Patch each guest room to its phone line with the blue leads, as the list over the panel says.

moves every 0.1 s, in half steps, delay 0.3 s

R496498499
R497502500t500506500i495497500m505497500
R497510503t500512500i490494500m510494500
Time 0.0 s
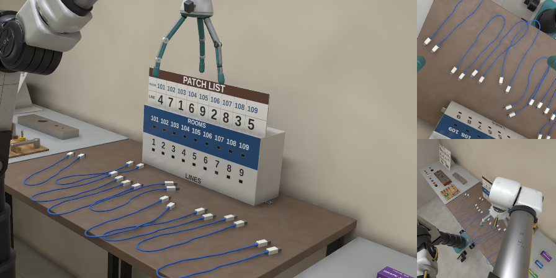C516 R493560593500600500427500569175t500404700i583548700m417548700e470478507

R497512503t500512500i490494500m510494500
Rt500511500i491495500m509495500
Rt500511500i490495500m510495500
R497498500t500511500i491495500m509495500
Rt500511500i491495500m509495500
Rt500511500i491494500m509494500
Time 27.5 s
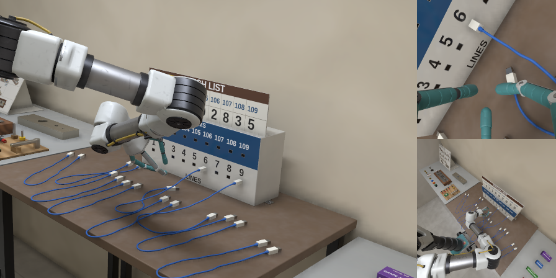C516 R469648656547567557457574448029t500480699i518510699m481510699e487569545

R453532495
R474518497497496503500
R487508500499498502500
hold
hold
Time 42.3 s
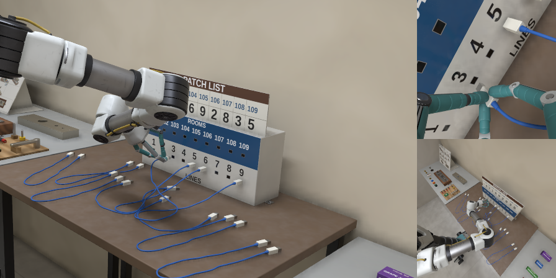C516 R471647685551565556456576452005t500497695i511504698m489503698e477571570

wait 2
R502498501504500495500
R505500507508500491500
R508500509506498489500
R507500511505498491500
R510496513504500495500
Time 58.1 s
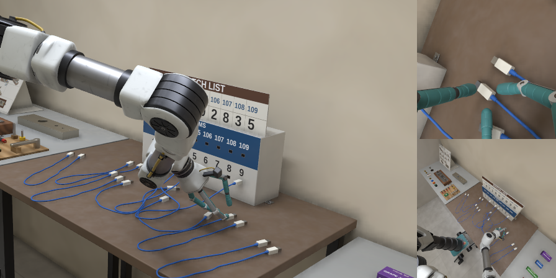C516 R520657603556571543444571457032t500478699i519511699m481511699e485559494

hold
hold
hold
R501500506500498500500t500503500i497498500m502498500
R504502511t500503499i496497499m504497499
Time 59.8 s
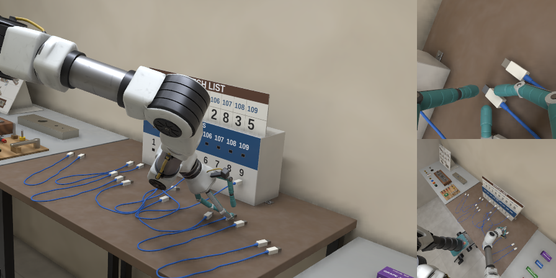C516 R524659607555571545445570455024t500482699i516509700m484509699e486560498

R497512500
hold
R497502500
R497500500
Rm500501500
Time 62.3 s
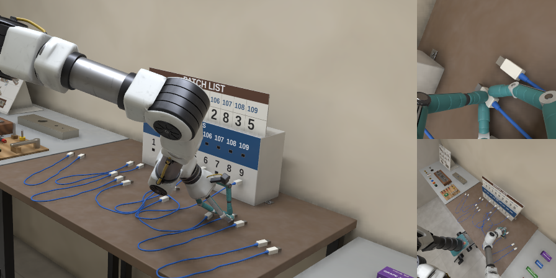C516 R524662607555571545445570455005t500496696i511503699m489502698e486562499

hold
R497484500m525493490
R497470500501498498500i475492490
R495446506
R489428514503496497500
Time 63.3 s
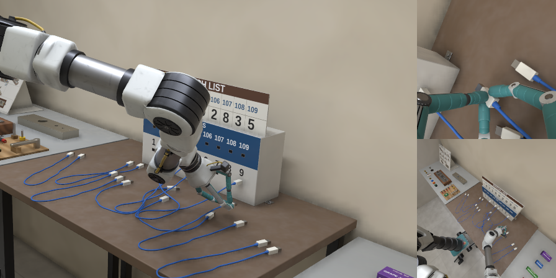C516 R523652609555570546447572455005t500496696i511504699m489503698e486558496

R435482615504492495500i474492489
R441492614504492495500
R452502613504492495500
R471516600503492497500i473493489m527494489
R491528581503492497500
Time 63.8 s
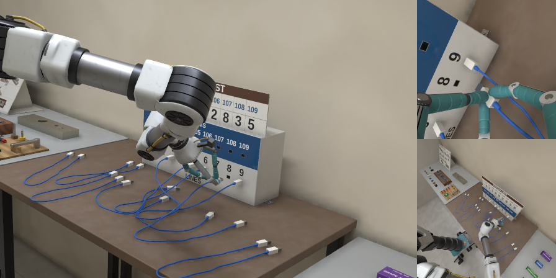C516 R512643629553568551451574453005t500496696i511504699m489503698e490557511

R503530554i474493489
R509524533t500505498m526494489
R506514515503498500500
hold
R500500500i474494489
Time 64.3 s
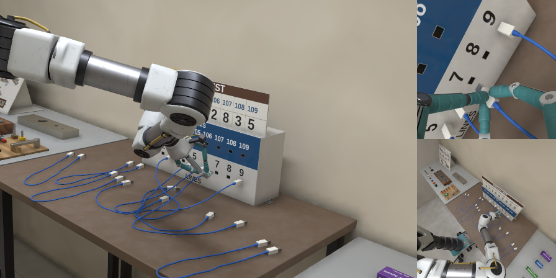C516 R507646649552566555455575452005t500497696i511504699m489504698e490563528

hold
hold
hold
R502494507497500497500t500504499m527495489
R506492512e502488520
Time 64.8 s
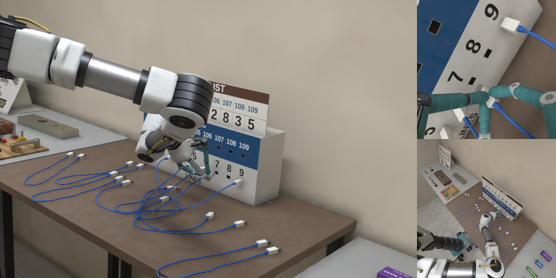C516 R508648651551565556456576453005t500497696i511504699m489504698e490564530

R507492516494500498500e502486523
R509494515e502490517
R509494515t500503499e500496513
R511496514e500498510
R513496516501500498500e500498510
R511496514e499500507
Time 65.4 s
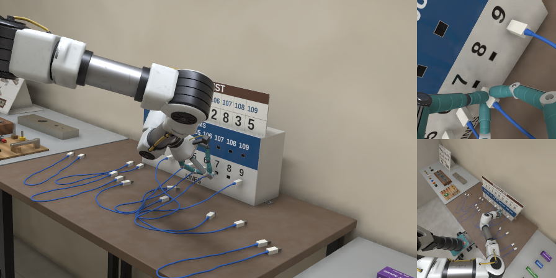C516 R510648653552566554457575451005t500497696i511504699m489504698e490562533

R508494512i473494489
R508494509
R505498507
Rt500501500m527494489
hold
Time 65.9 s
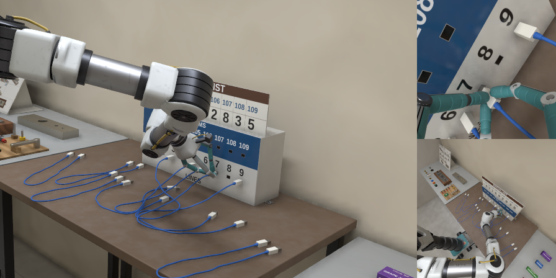C516 R512647655552566555457575451005t500498696i511506699m489505698e490562535

hold
Rm528493488
R505496507t500508496i461485480m539486480
R507496508t500510495i459484478m541485478
R510496513i458483477m542485477
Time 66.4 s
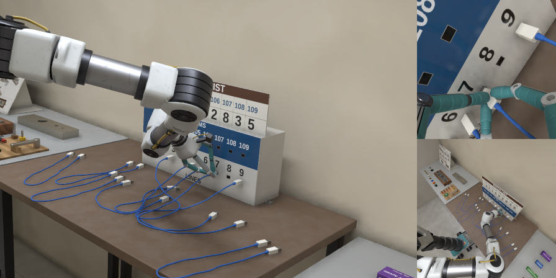C516 R512647656552566554457575451005t500498696i511506699m489506698e490562535

R513496516t500509497i459485479m540486479
R515494517t500508497i460485479
R516494518
R516494518m541485479
R515496517503500497500t500514493i464479480m535480481
R505496507
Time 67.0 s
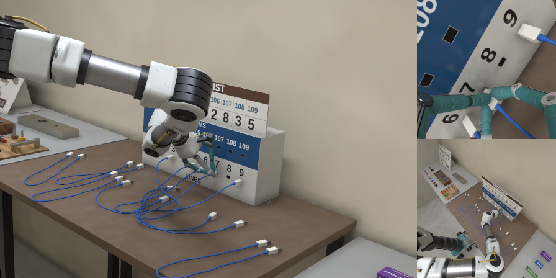C516 R513647656552566554456575450005t500501694i511507699m490506698e490562536

R497500497501500498500t500512494
R488504490t500508497i463483481m536488483
R486504489499500502500t500507497i465486482m534487483
Ri466488483
Rt500507497i468490484m532490484
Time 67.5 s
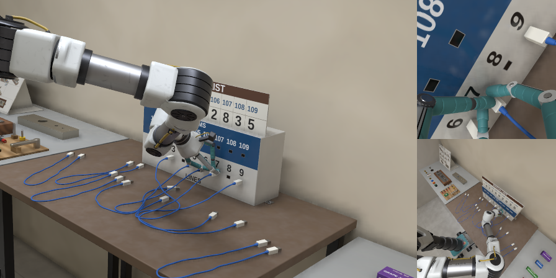C516 R514647658552565555457576451005t500506691i510500697m490499697e490562537

Rt500501501i479496491m520496491
R497504497t500495504i486500495m513500495
Rt500482509i506509504m495509504
Rt500478511
Rt500476511i504508503
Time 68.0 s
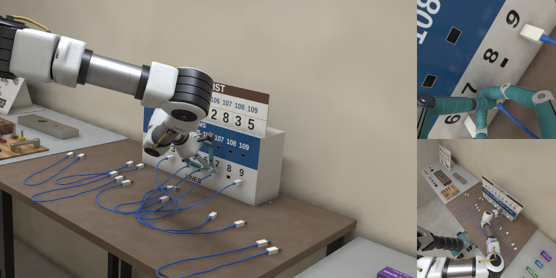C516 R513647657552566555457575451002t500508690i504494695m496494695e490562536

Rt500486506m499506501
Rt500499500i500506502m500506502
R499498502500500500500t500500499i500508502m500508502
Ri500509502m500509502
R497500500t500501500i499510502m500510502
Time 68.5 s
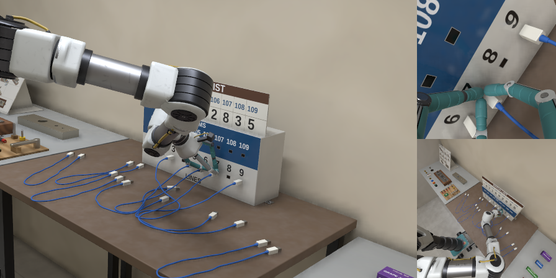C516 R513647656552566555457575451008t500489700i509497698m491497698e490562535

Ri499510501m501510501
Ri498510501m501510501
Rt500495500i502512501m497512502
R494506495t500488500i509515501m490515502
R492508494t500484500i512517501m487517502
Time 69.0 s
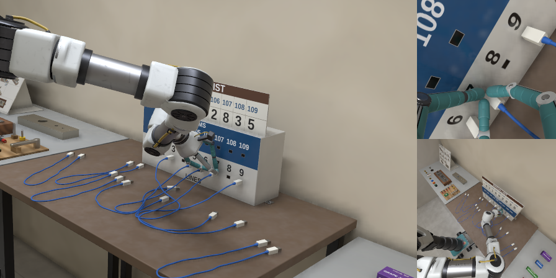C516 R513646657552565555457576451005t500491699i509502699m492502699e490562535

R491508492t500484501i513517502m485517502
R494504495t500488501i507506500m492506500
R494498495t500491502i500494500m500494500
Ri497491500m504491499
R494494498t500494502i497493500
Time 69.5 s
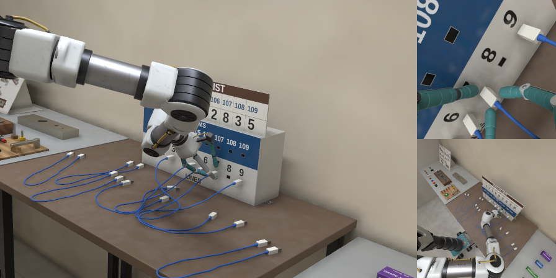C516 R512647656552566555457575451036t500480698i519519700m481519700e490562535

Rt500496502
Rm501499500
R499496502t500498501
Rt500499501
Rt500500501
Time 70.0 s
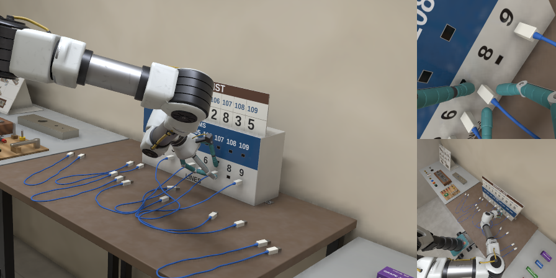C516 R511647655552566555457575451032t500476700i518511700m482511699e490562534

hold
Rt500498500i501500500m499500500
R494490495t500498500
R489478486
R486466463500502500500t500499500
R486460437500504500500t500502499
R499468412499506502500
R517484393499510502500
R533500383499512502500t500501500
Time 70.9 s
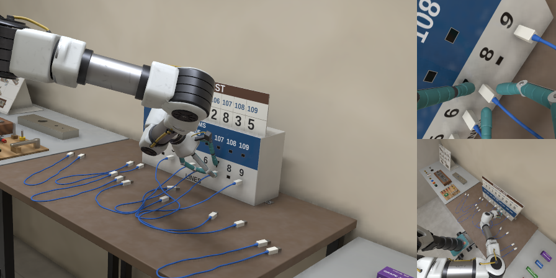C516 R511645653552566555457575451032t500476700i519511700m482511700e490561532

R542512379499512502500
R544516379497512503500
R546518380499512504500e480488398
R546518380499514504500e477484404
R546518380499514502500
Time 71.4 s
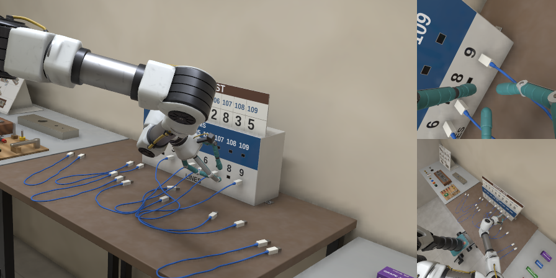C516 R515642632555567551453575453031t500478699i519511700m482511700e490558513

R546518380499512502500
R546518380499512502500
R549518380497512503500
R547518381497514503500
R547520381497514503500
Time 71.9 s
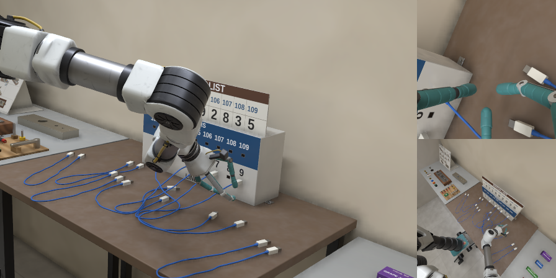C516 R525646607558568545447573457031t500478700i519511700m481511700e485556494

R546522383499514502500
R541526392499512502500
R535532410499510502500
R526532433500510503500
R514528457499508502500
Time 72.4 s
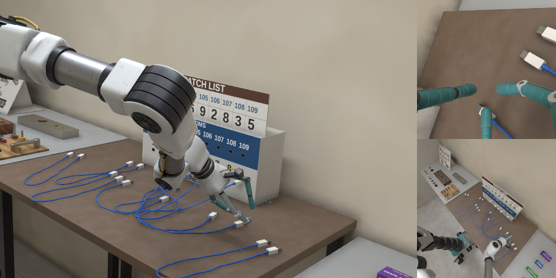C516 R535651583560570539442571461031t500478700i519511700m481511700e478553478

R507518475499506502500
hold
hold
hold
R497498500
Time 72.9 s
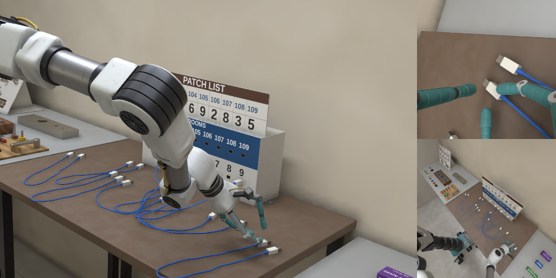C516 R541657569561571535438570465031t500478700i519511700m481511700e475552473

hold
R499498502
R507504503501498498500
R512508504501496498500
R512514504
R507514503500496500500
R503512503
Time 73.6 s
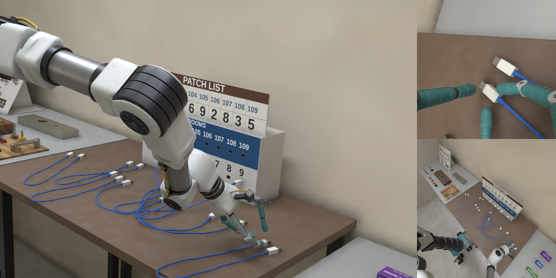C516 R542659568561571535438571465031t500478700i519511700m481511700e475553473

R499508502
hold
hold
Rm499501500
Ri500502500
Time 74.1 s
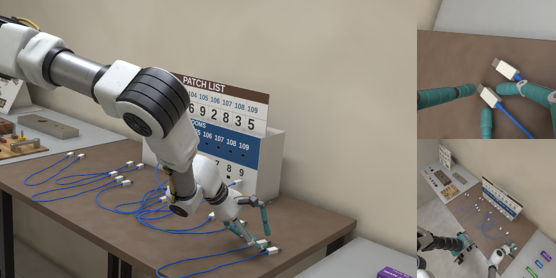C516 R544662569561571536439571464030t500478700i519510700m482510699e476554475

Rm499502500
Rt500501500i499501500m500501501
R498498499t500507500i494498500m505498500
R498500499t500512500i489495500m510495500
Rt500504499i494497499m506497499
Rt500512496i484491494m516491494
R497498500t500518492i475486488m526486488
Rt500521491i470485485m530485485
Rt500515493i470486485m530486485
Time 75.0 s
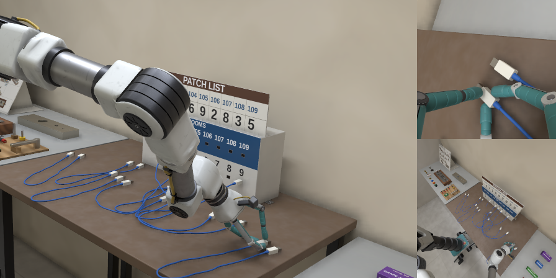C516 R544662569561571536439570464014t500488699i512506700m487506699e476554475

Rt500512495i469487485m530487485
R497492500m531487485
R497482500t500511496
R497464500501498498500
R497438503501496498500i468488484m531488485
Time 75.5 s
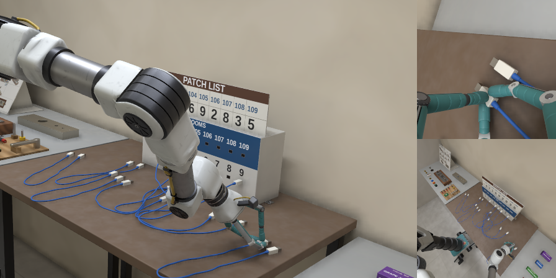C516 R544662569561571536439571464005t500496695i511503698m489503698e476554475

R494416508501494498500
R484398529501492498500
R473400553503490497500
R459420582503488497500t500510496i467489484m532489484
R450448603503488497500t500507497i472489487m528490487e528500538
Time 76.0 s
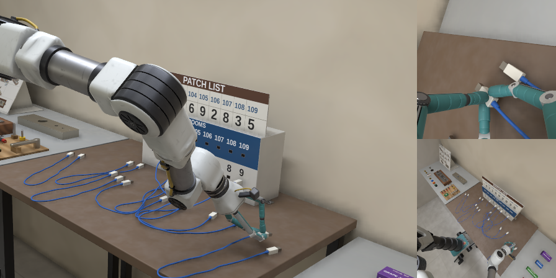C516 R544655569560570537440571463005t500497695i511503698m489503698e474552472

R444472620503488497500t500501499i474488487m523500491e540508561
R442486625503490497500t500501502i477489490m516500496
R444492617501490498500t500480511i504505504m490515509
R458496580t500484509i498501501m497511506
R477496541t500481509i504505502m489512506
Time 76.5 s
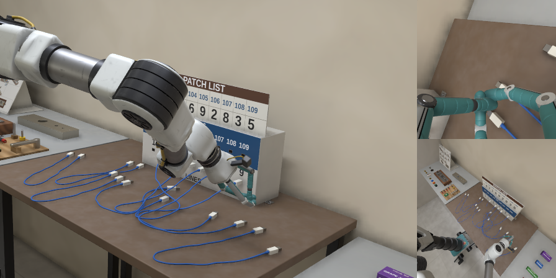C516 R536640585558569543444573460003t500510689i504500696m502490691e476550475

Rm492510504
hold
Rm500506501
R493492497t500495500i503502499m499507500
R483480489t500491500i508505500m494509501
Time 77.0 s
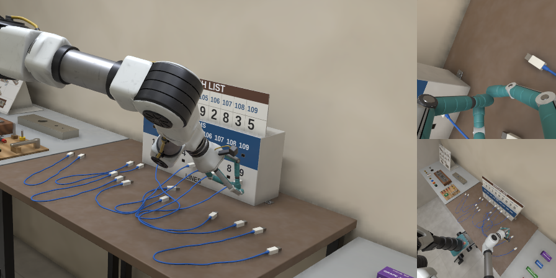C516 R529640601557568546447573458002t500499697i510503700m490496698e482552485

R475470483t500489500i510506500m491508500
R472466480t500492500i507504500
R477472484
R485482490
hold
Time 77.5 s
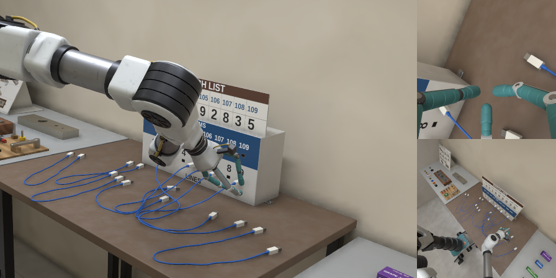C516 R527638599557568546446573458023t500482700i516509700m485509700e481552483

hold
hold
hold
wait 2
R496498499
hold
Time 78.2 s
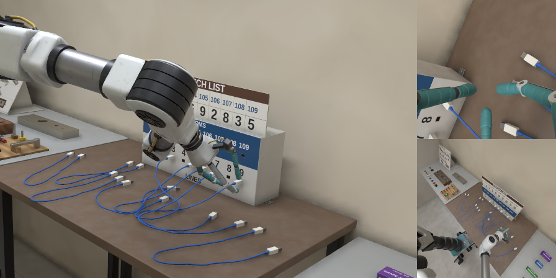C516 R525635597557568546447573458031t500478700i519511700m481511699e479551480

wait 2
R507508495500502500500
R516520490
R529538480499504502500
R540552473499504502500
R552566465497506503500
R557576461496506502500
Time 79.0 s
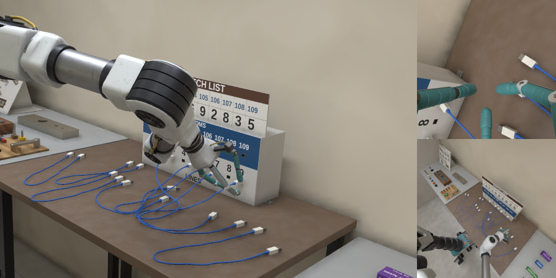C516 R526637596557568546446573458031t500478700i519511699m481511699e479551480

R554574462496506502500
R545566467497506500500
R533550475499506502500
R521534484
R511518493
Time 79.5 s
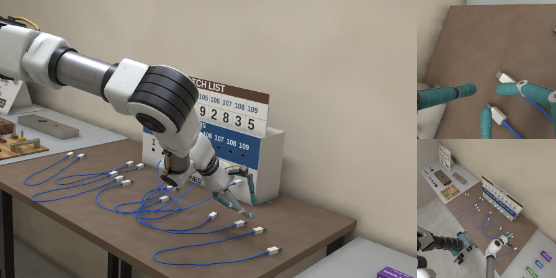C516 R537651589558570542443571459031t500478700i519511699m481511699e480554482

hold
hold
hold
R502502504
R507510508
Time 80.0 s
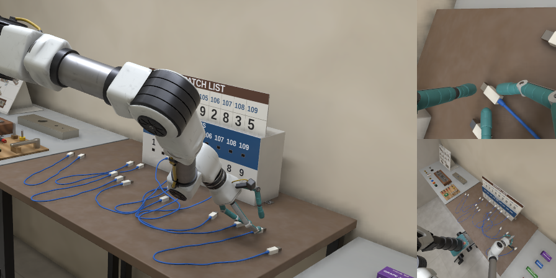C516 R541657586558571540442571460031t500478700i519511700m481511699e481556483

R507516508
R505518507
R500514503
R499510502
hold
hold
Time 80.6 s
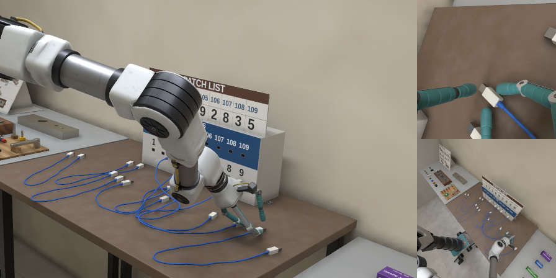C516 R543660587558571540442571460031t500478700i519511699m481511699e481557485

hold
R497500500t500503500i498499500m502499500
R498502499498500499500t500509500i493496500m507496500
Rt500512500i490495500m510495500
Rt500503499i495498499m504498499
Rt500508497i489494496m511494496
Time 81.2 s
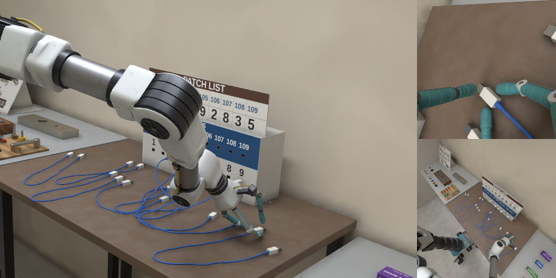C516 R543662587558571540442571460028t500480700i518509699m482510699e482558486

Rt500513495i481490492m519490492
Rt500516494i477488490m523488490
Rt500510495
R497488500t500509496i477491490
R497476500t500507497m523491490
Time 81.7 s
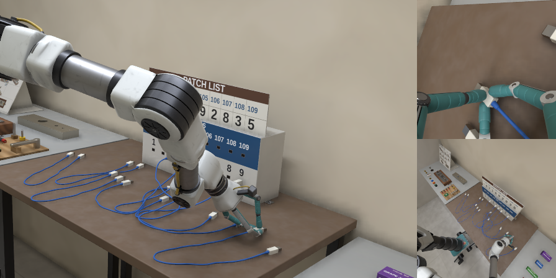C516 R543662587558571540442571459007t500494697i511503698m489504698e482558487

R496454502t500507498
R493430505500496500500
R484412520501494498500e493464477
R469402544503490497500i476492490m524492490
R451414573503490497500
R436438598503488497500
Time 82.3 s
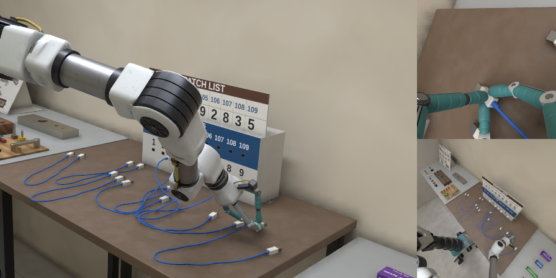C516 R543657587558571540442571459006t500496696i511503698m489503698e481556485

R426462613503488497500t500506498
R423478620503488497500m524492490
R422486622503488497500
R422488622504488498500i475493490m525493490e528518592
R426494623505488497500e526516598
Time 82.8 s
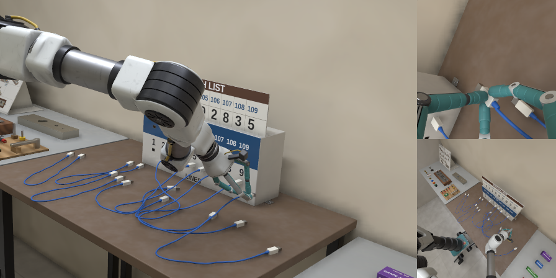C516 R534642602556569546447572456006t500496696i511503698m489504698e483552488

R433504624505488497500i475493489
R452518613503488497500
R474532595503490497500
R493538569503492497500
R504534542501494498500i474493489
